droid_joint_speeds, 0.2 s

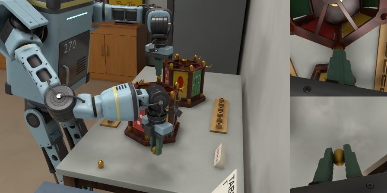R joints 59 29 -49 73 51 -95 -28, 533 -264 69, 0 -1 -100, 84 -54 0, 19. L joints 96 22 -86 95 87 -93 -34, 450 63 241, 1 1 -100, -95 30 -1, 0. Torso joints 509. Base. Camera 765 -1131 690, -27 87 -42, 95 30 0

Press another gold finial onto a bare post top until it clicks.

[0.23, 0.10, 0.12, 0.51, 0.18, -0.54, 0.12, 1.00, 0.00, 0.00, 0.00, 0.01, 0.00, 0.00, 0.01, 1.00, 0.000, 0.000, 0.000, 0.00]
